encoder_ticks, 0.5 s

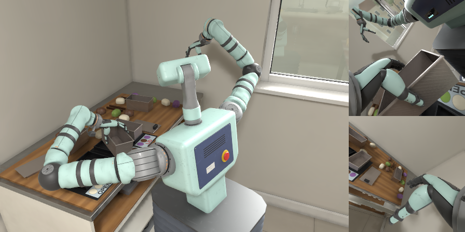R joints -52 110 117 100 149 -128 74, 364 -393 404, 0 0 -100, 100 0 0, 81, tips 13 -10 103, 18 89 104, 3 90 105. L joints 69 63 -39 113 146 -82 -24, 416 94 157, -2 -26 -97, 28 93 -25, 81, tips 13 8 103, 18 -91 103, 4 -87 106. Torso joints 196. Base. Camera -511 755 849, 58 -66 -47, -75 -66 -1
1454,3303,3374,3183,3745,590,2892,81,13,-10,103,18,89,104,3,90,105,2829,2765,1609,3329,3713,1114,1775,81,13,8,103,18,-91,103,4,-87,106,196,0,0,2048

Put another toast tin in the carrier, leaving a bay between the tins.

1454,3302,3374,3184,3745,591,2892,81,13,-10,103,18,89,104,3,90,105,2830,2766,1609,3329,3714,1113,1776,70,13,-7,105,17,-73,107,4,-76,107,196,1,-17,2237
